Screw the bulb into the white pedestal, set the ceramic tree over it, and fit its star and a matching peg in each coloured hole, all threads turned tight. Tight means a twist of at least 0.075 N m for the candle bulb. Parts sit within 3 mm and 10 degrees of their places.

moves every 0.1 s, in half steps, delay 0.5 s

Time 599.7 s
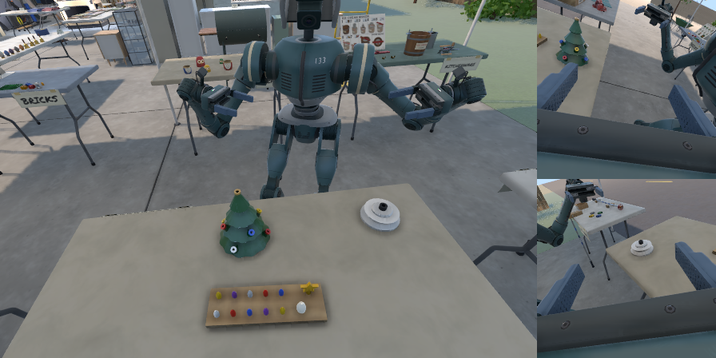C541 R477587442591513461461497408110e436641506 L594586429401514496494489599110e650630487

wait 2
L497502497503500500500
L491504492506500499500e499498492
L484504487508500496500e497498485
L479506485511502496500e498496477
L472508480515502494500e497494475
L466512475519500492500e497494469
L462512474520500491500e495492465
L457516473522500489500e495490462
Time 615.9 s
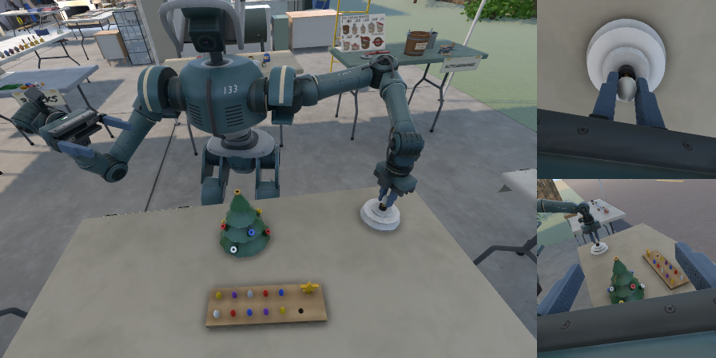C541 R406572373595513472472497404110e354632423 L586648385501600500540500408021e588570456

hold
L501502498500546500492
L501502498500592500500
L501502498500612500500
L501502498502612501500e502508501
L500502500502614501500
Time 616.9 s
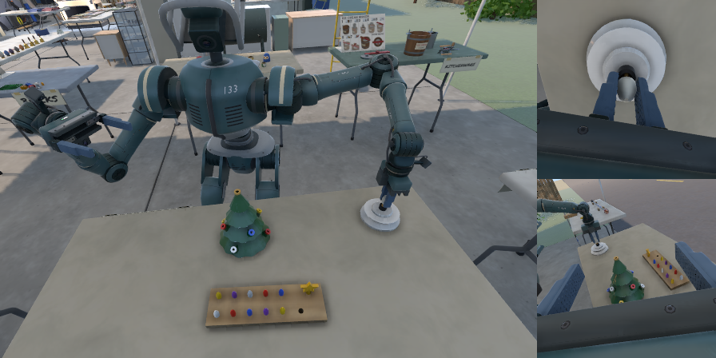C541 R406572373595513472472497404110e354632423 L586648385501600500478500402021e588570456

L503502500501614498500
L503502500501614498500e500500500
L503502500501614498500
L503502500501614498500
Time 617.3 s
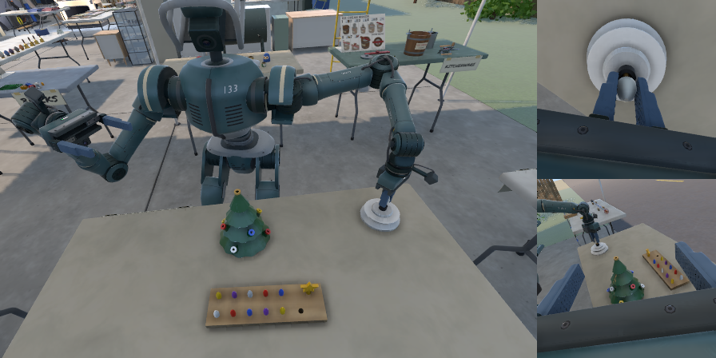C541 R406572373595513472472497404110e354632423 L586648385501600499413500450021e588571456

L503502500501614498500e502508501
L503502500501616498500
L503502500501614498500
L503502500501614498500
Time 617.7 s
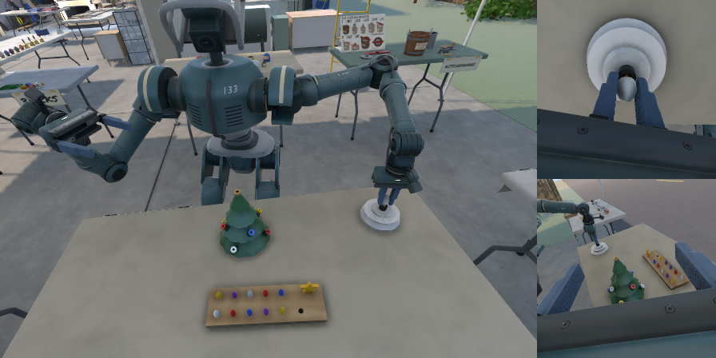C541 R406572373595513472472497404110e354632423 L586648385500600500405500530021e588571456

L503502500503614500500
L503502500503614500500e501506498
L503502500503614500500
L503502500501614498500
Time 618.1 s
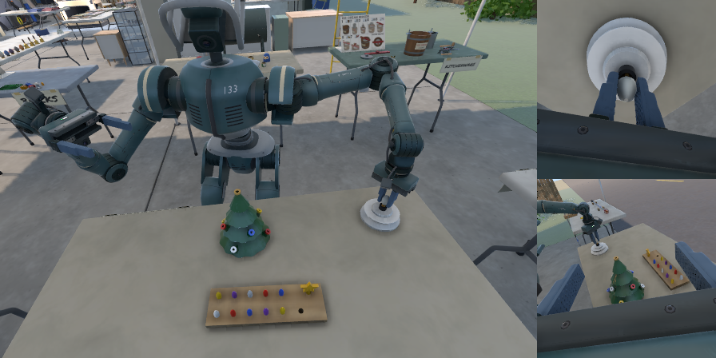C541 R406572373595513472472497404110e354632423 L586648385501600500468501595021e588571456

L503502500501614498500e500504500
L503502500501612498500
L503502500501604498500
L503502500501566498500
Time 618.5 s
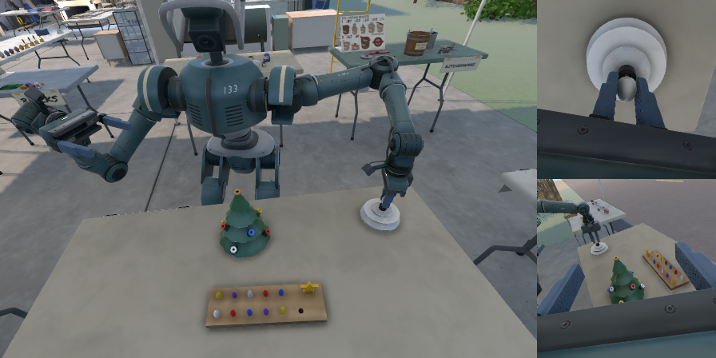C541 R406572373595513472472497404110e354632423 L586648385501600500538500592021e588572456

L503502500501526498500
hold
hold
L503502500501498498510
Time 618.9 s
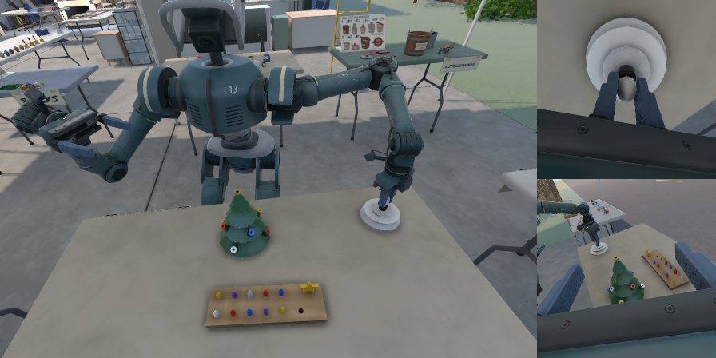C541 R406572373595513472472497404110e354632423 L586648385500600499596500527021e588572457

hold
hold
hold
L498498499500492500500
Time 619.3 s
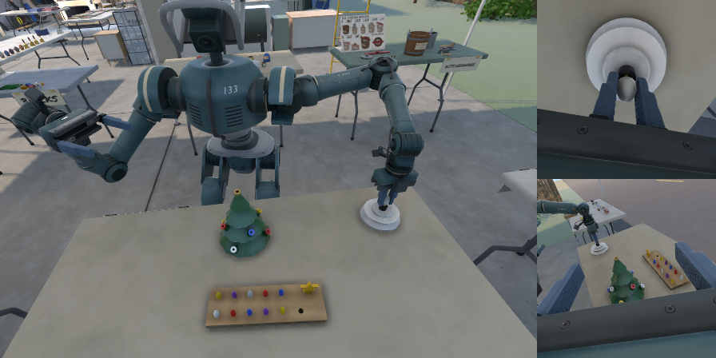C541 R406572373595513472472497404110e354632423 L586648385500600499599500515021e588572456

L498498499500454500500
L500498500498414499500e500502503
L500496500498392499500
L500496500498388499500
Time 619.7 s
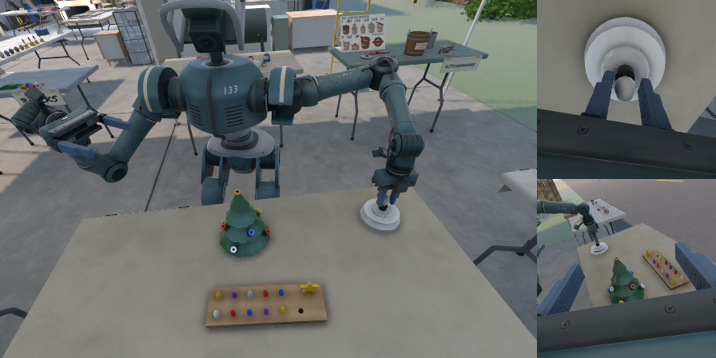C541 R406572373595513472472497404110e354632423 L587648385501600500599499516031e588572456

L500498500500386500500e500498500
L500500500499386502500
L501500498497386500500
L500500500498386499500e500502503
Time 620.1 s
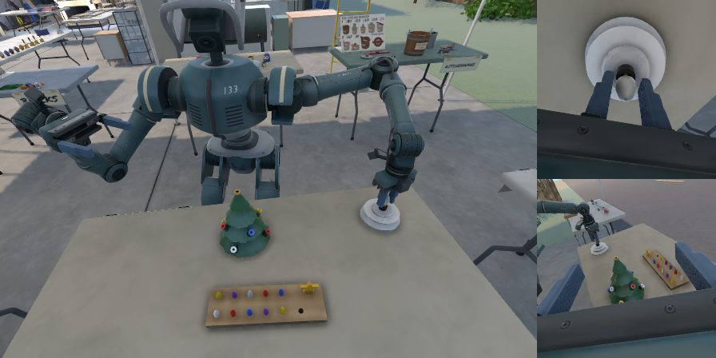C541 R406572373595513472472497404110e354632423 L586648385501600500584499554031e588572456

L500500500498386499500
L500500500497388500500
L500500500497388500500
L500500500500386500500e501504498
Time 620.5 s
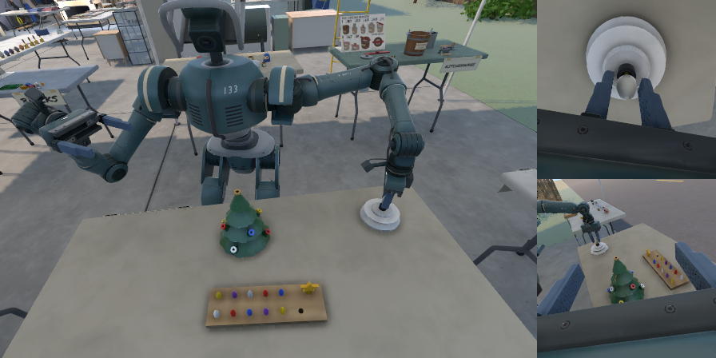C541 R406572373595513472472497404110e354632423 L586648385501600500517500599031e588571456

L500500500500386500500
L500500500497386500500
L499500502498388499500
L500500500498388499500e500500500
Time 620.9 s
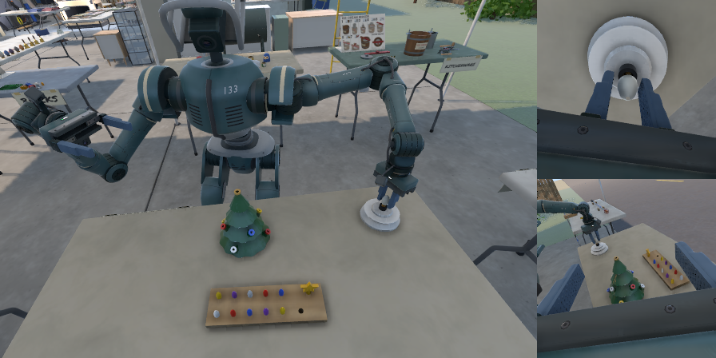C541 R406572373595513472472497404110e354632423 L586648385501600500439501579031e588571456

L500500500499386502500
L500500500499386502500
L500500500498386499500
L498500499498386499500e500502500
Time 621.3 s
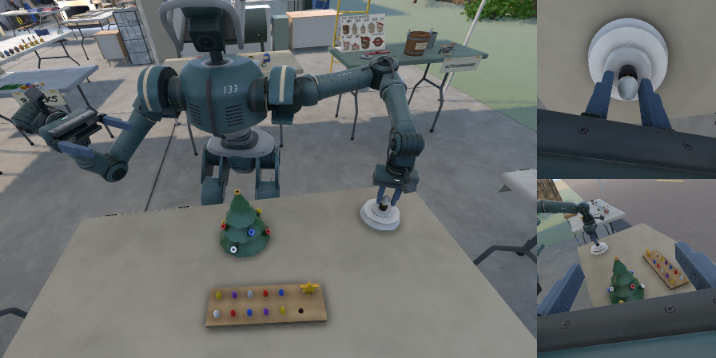C541 R406572373595513472472497404110e354632423 L586648385501600500400501498031e588570456

L500500500500386500500
L500500500500388500500
L500500500498388499500
L500500500497386500500e500504503
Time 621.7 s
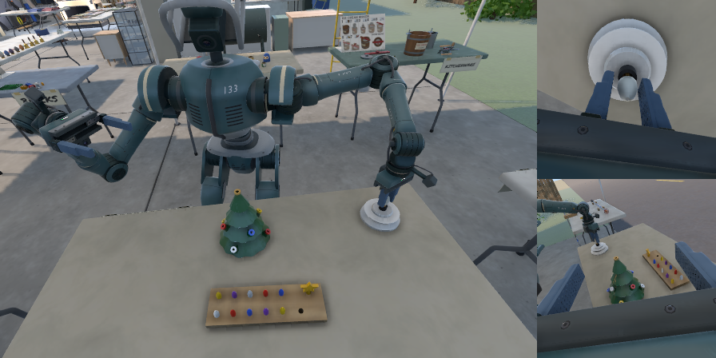C541 R406572373595513472472497404110e354632423 L586648385501600500426501433031e588570456

L500500500497388500500
L500500500500386500500
L500502500500386500500
L500500500500394500500
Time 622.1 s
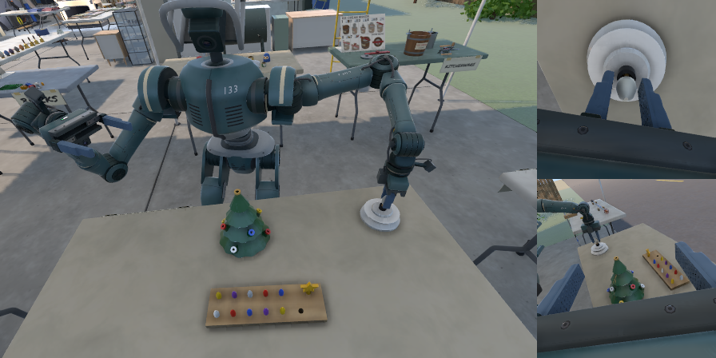C541 R406572373595513472472497404110e354632423 L586648385501600500509500400031e588570455

L500500500498434499500
L500500500500474500500
hold
hold
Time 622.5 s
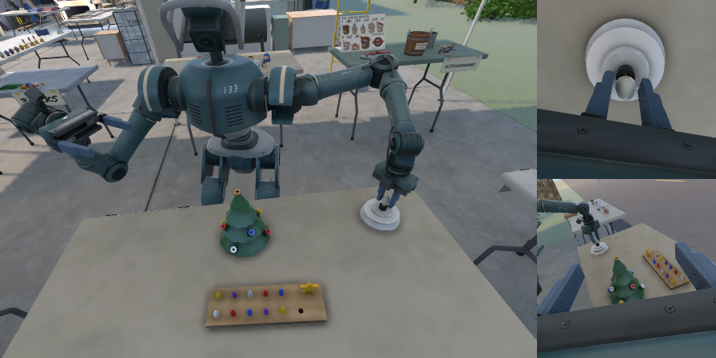C541 R406572373595513472472497404110e354632423 L586648385501600500580499439031e588569455

L500500500500502500484
hold
hold
hold
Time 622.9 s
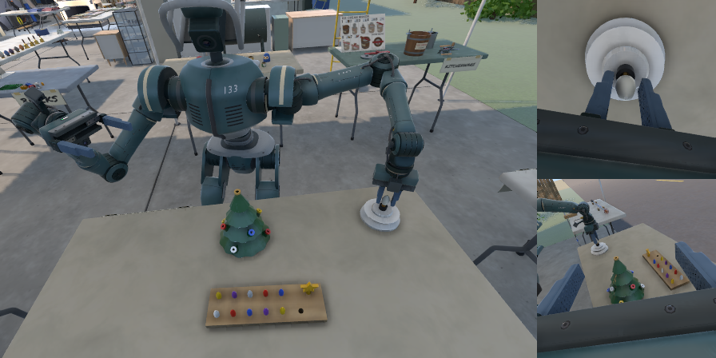C541 R406572373595513472472497404110e354632423 L586648385501600500594499466031e588569455

L503500500500506500500e500506503
L503502500500546500492e501506506
L503502500500588500500
L503502500500610500500
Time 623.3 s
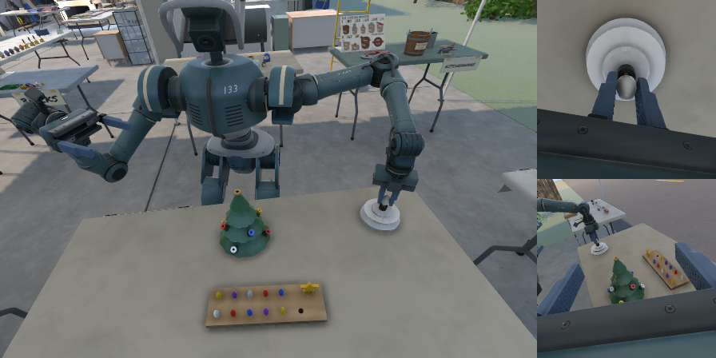C541 R406572373595513472472497404110e354632423 L586648385501600500594499465021e588569455

L503502500500614500500e500502500
L503502500501616498500
L503502500501616498500e502506501
L503502500503616500500
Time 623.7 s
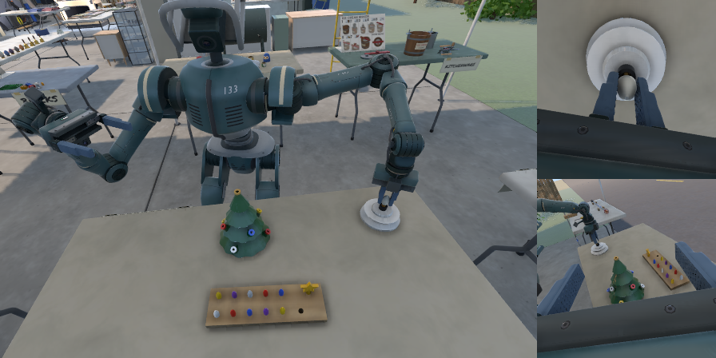C541 R406572373595513472472497404110e354632423 L586648385501600500584499446021e588570456

L503502500503614500500
L503502500503614500500e500502500
L503502500501616498500
L503502500501616498500
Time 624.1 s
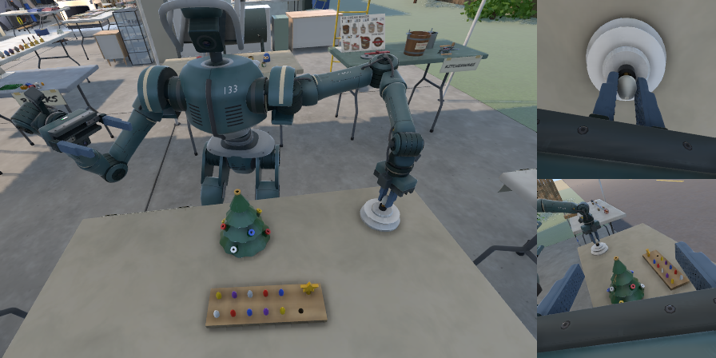C541 R406572373595513472472497404110e354632423 L586648385501600499507499400021e588570456

L503502500501616498500e501506498
L503502500501614498500
L503502500501616498500
L503502500501616498500
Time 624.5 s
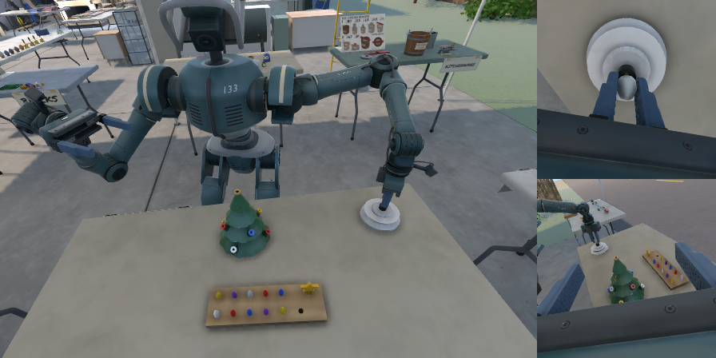C541 R406572373595513472472497404110e354632423 L586648385501600500440500420021e588570456

L503502500501614498500e500504500
L501502498501614498500
L501502498501614498500
L501502498501616498500e501506498
